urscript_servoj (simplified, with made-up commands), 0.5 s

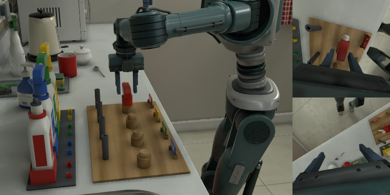R joints 121 50 -95 115 -64 98 -114, 371 -190 317, 0 0 -100, 0 100 0, 110. L joints 89 44 -102 115 -96 79 0, 396 153 91, 0 0 -100, -95 -30 1, 44. Torso joints 490. Base. Camera 166 1354 569, 13 -91 -38, -99 -14 0
right: servoj([2.1061, 0.8729, -1.6573, 2.0122, -1.1202, 1.7153, -1.9841])
right: rq_move(0)
left: servoj([1.5567, 0.7592, -1.7773, 2.0080, -1.6671, 1.3764, -0.0058])
left: rq_move(153)
set_torso([0.490])
set_base([0.000, 0.000, 0.0000])

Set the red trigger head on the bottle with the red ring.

left: servoj([1.5440, 0.7566, -1.7837, 2.0027, -1.6828, 1.3654, -0.0052])
left: rq_move(246)
